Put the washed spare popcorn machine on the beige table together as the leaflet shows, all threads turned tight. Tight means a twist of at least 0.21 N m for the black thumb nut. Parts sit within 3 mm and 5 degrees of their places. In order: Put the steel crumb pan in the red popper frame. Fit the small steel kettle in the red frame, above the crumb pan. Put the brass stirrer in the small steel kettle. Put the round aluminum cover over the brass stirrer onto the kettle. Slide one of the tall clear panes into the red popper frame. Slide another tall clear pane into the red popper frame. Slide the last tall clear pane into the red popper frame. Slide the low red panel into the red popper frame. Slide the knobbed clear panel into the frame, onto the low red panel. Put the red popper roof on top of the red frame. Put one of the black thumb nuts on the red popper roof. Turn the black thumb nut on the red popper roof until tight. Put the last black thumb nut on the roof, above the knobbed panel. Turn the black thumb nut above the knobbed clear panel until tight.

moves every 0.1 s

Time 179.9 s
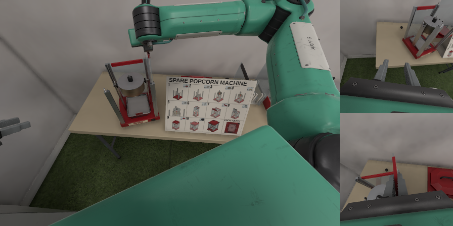C554 R476572392480561577597501524008e579536356 L376597310526558577595499469039e348553176 E476554

R501541499e497516503
R501540499
R501540499
R502538499
R502530499
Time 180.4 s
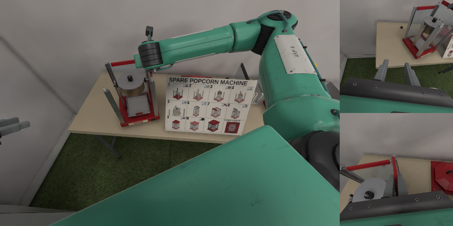C554 R476594392480561577597501524008e578546358 L376597310526558577595499469039e348553176 E476554

R502519499
R501511498
R501507498e497500501
R501503499e497499500
Le499500503
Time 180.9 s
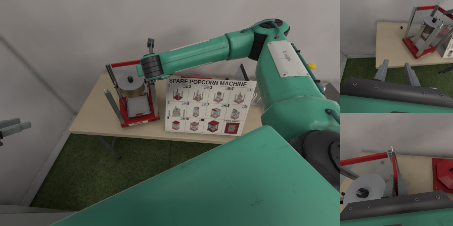C554 R476602392480561577597501524008e577550358 L376597310526558577595499469039e348553176 E476554

hold
hold
R502500499500500500516
hold
hold
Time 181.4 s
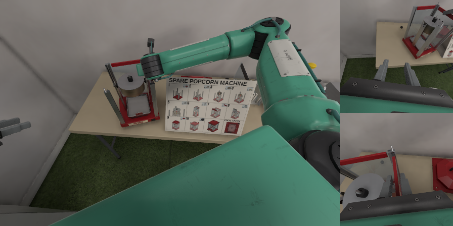C554 R476602391480561577597500525024e577549358 L376597310526558577595499469039e348553176 E476554

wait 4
R501499500
R500499500
hold
hold
hold
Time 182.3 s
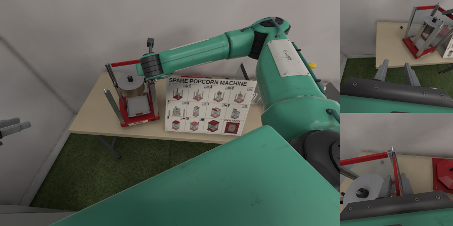C554 R476602392480561577597500525024e577549358 L376597310526558577595499469039e348553176 E476554

R502489497
R503479494
R507475489
R512477485499501500508
R522484489
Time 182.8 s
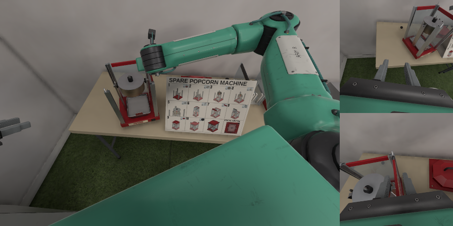C554 R478593388481562576597500524032e580545357 L376597310526558577595499469039e348553176 E476554

R532491497500502500500
R544496504500503500500
R551499507500503500500e546501483
R555500507500503500500e550500478
R556501507500503500500e551503474
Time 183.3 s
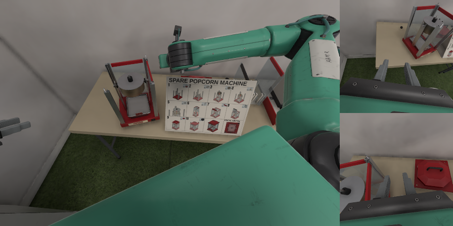C554 R504590389485562577598500519032e601545349 L376597310526558577595499469039e348553176 E476554

R555501507500503500500e548506472 Le499499503
R555501508500503500500e546508469
R555502508500503500500e544506466
R555502507500504500500
R555501507500504500500
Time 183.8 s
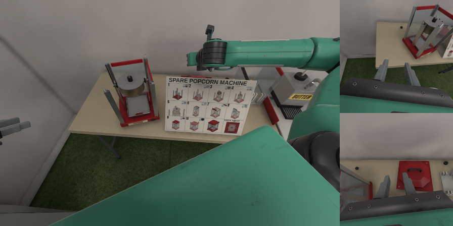C554 R530592393489562578599501514032e627548332 L376597310526558577595499469039e348553176 E476554

R555501507500503500500
R555501507500503500500
R555501507500503499500
R554501507500503499500
R555501507500504500500
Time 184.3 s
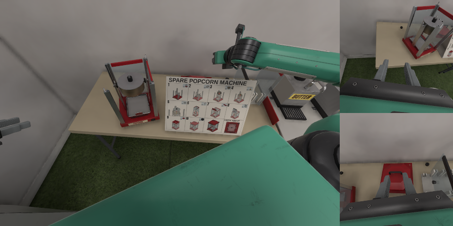C554 R562593398494562578600500508032e644553309 L376597310526558577595499469039e348553177 E476554

R555501507500504500500
R554501507501503500500
R554501507501503500500
R554501507500503500500e510507469
R554501507500503500500e508508472
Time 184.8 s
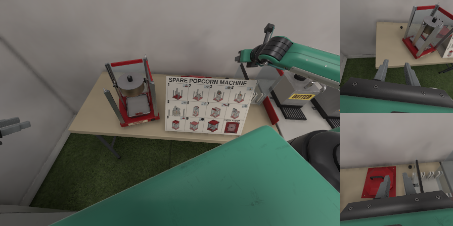C554 R592594402498562578600500502032e652556290 L376597311526558577595499469039e348553177 E476554

R554500507500503500500e506506476
R554501506500503500500e505504478
R554501506500504500500
R554500506500504500500
R554500507500503500500
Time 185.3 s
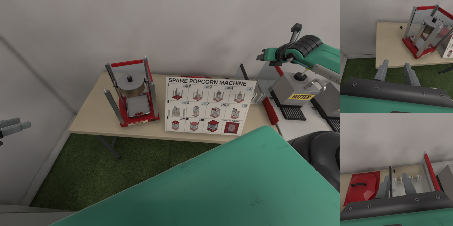C554 R621595406503562578600500496032e655559278 L376597311526558577595499469039e348553177 E476554

R553501507500503499500
R552501506501503499500e501502493
R547500505501503500500e500504497
R539500504500503500500
R522499502
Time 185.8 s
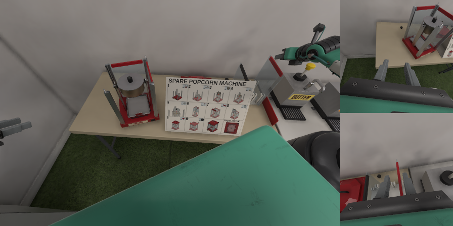C554 R644597409506562578600500492032e655559275 L376598311526558577595499469039e347553177 E476554

hold
hold
R499499498
hold
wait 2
R499499498
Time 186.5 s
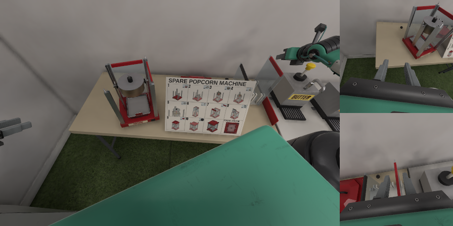C554 R646597409507562578600500491032e655559275 L376598311526558577595499469039e347553177 E476554

hold
hold
hold
R500507507
R500514514
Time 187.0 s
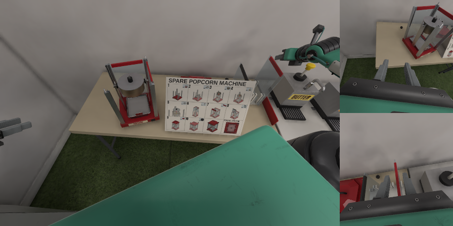C554 R646599411507562578600500491032e655559276 L376598311526558577595499469039e347553177 E476554

R500518516501499500500
R501518512
R501516507
R500514502
R500509500
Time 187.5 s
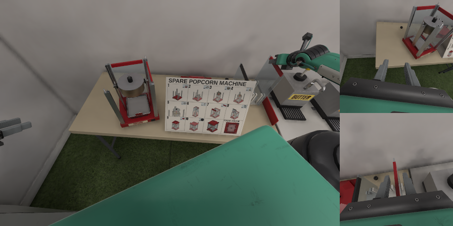C554 R646608416506562579600500492032e654558282 L376598311526558577595499469039e347553177 E476554

R499505500
hold
R500500499
hold
R500499498500500501468
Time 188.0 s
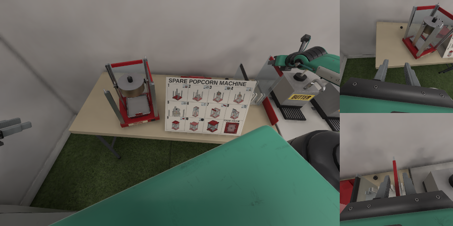C554 R646609417506562579600500492032e654557283 L376598311526558577595499469039e347553177 E476554

hold
R500498499
hold
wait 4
R499497499
hold
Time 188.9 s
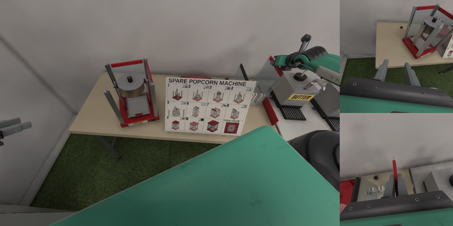C554 R646609417506562578600501492008e654557283 L376598311526558577595499469039e347553177 E476554

hold
hold
R499484498
R499471499e501503496
R499465499e501503496
R499463498e500504499
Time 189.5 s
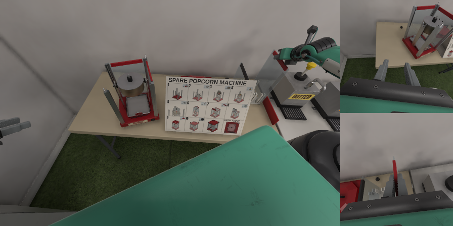C554 R646599417506562578600501492008e654557282 L376597310526558577595499469039e347553177 E476554

R500461498
R498460499
R490460497
R479459496
R469459495501499500500
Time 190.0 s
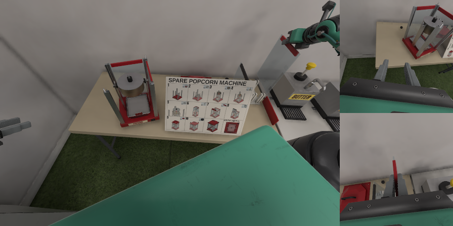C554 R641579416506562578600501492008e654558282 L376597311526558577595499469039e347553177 E476554

R463460494500498500500
R462460493500498500500
R462460492501498500500
R461460493501498500500
R461459493500498500500
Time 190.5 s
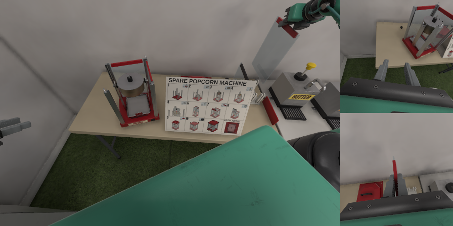C554 R621558413503562579600501495008e652556289 L376597311526558577595499469039e347553177 E476554

R461459493500498500500
R460461493
R459465492501498500500
R455470492
R451481491500498500500
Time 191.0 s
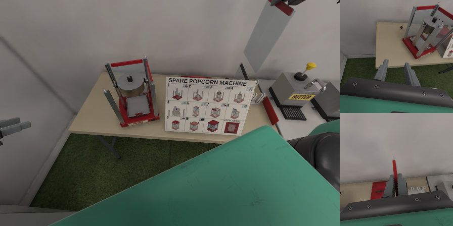C554 R599539409501562579600501498008e647552303 L376597310526558577595499469039e348553177 E476554

R447491490500497500500
R446496490
R446496490500498500500e484489525
R446495490500497500500
R446494490500497500500
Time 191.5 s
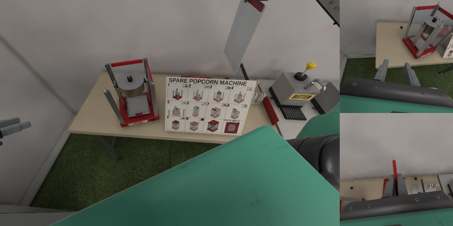C554 R570536405497562579600501503008e639546316 L376597310526558577595499469039e348553177 E476554

R445496490500497500500
R446496490
R446496490500498500500e471484530
R446496490500497500500
R446494490500497500500
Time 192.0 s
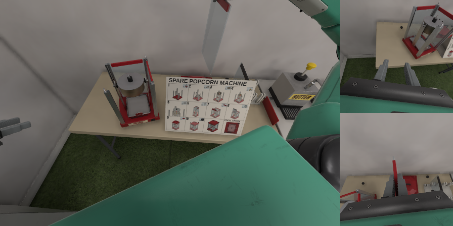C554 R540534400494562579600501507008e624539332 L376597310526558577595499469039e348553176 E476554

R447495490500497500500
R446495490500497500500
R447496490500498500500e458484524
R446495490500498500500e456483522
R446495489501497500500e455486520
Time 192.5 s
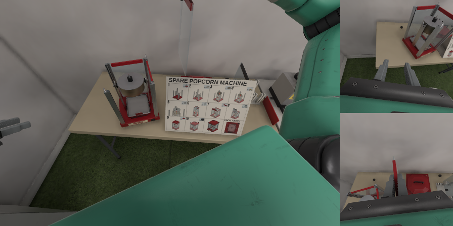C554 R514533396491562578599500511008e603530346 L376597310526558577595499469039e348553176 E476554

R446496489500497500500e453487518
R447496490500498500500e452489516
R447495490500498500500e451489513
R447495490500497500500e450490510
R447495490500497500500e451490507
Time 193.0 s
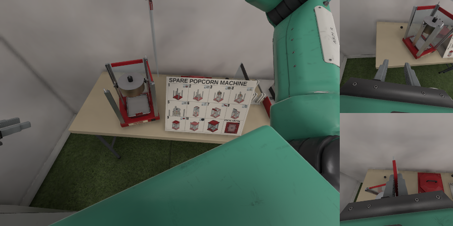C554 R481531391487562578599500516008e577524354 L376597310526558577595499469039e348553176 E476554

R448496490500497501500e451491504
R448496490501497501500e450492502
R447496490e449493499
R448496490500498500500e449493496
R448496490500497500500
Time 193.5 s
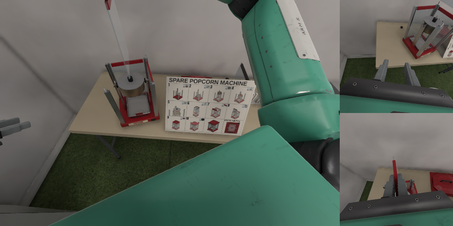C554 R455529387484562577598500519008e550519354 L376597310526558577595499469039e348553176 E476554

R448495490500497500500
R451496491500497500500
R460499492
R471504494500498501500
R486511497
